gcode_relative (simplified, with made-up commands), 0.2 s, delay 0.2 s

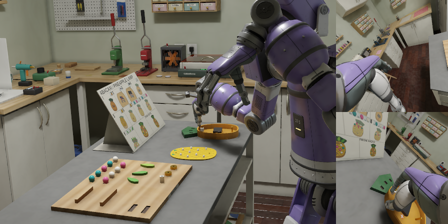R 57 -714 942, -1 -4 -100, -21 -98 4, 15, tips 15 26 125, 15 68 126, 7 43 74, -10 40 66. L 427 235 1281, 0 0 -100, -100 0 0, 96, tips 15 12 123, 21 -106 124, 4 -106 125, -13 -107 122. Base. Camera 954 1235 1569, -35 -90 -26, -93 37 -4

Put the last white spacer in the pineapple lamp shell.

T1 G91 G1 X36.7 Y43.6 Z0.1 A0.5 B0.0 C15.3 S14.5
